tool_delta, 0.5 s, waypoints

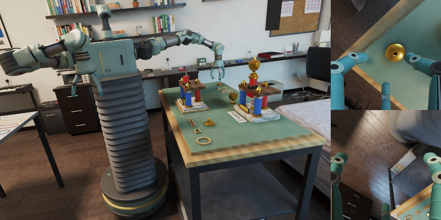R -385 230 919, 0 100 0, 94 0 33, 142, tips 0 -82 147, 71 41 147, -71 41 147. L 404 393 1607, 1 100 0, -2 0 -100, 75, tips 0 46 147, 39 -23 146, -39 -23 147. Base. Camera 463, -4 37 93, 99 10 0

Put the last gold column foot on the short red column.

R500500500 L502525500500500500499t500500500i500500500m500500500 B500500500
